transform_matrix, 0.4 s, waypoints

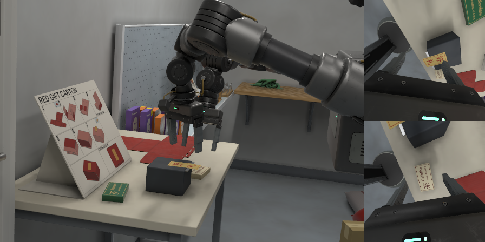R 520 -206 98, 5 31 -95, 99 -14 0, 89. L 518 36 157, -10 -14 -99, 81 -59 0, 92. Base. Camera 254 1452 506, 19 -96 -20, -98 -21 7
right matrix: 0.135 0.990 0.046 0.520 0.941 -0.143 0.306 -0.206 0.309 0.002 -0.951 0.098; gripper: 0.089
left matrix: 0.583 0.806 -0.103 0.518 0.794 -0.592 -0.137 0.036 -0.171 -0.002 -0.985 0.157; gripper: 0.092
base: 0.000 0.000 0.000

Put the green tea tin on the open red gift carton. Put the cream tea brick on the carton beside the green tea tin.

right matrix: 0.134 0.990 0.046 0.520 0.941 -0.142 0.306 -0.206 0.309 0.002 -0.951 0.088; gripper: 0.085
left matrix: 0.140 0.990 -0.029 0.626 0.957 -0.143 -0.253 0.071 -0.254 0.007 -0.967 0.129; gripper: 0.085
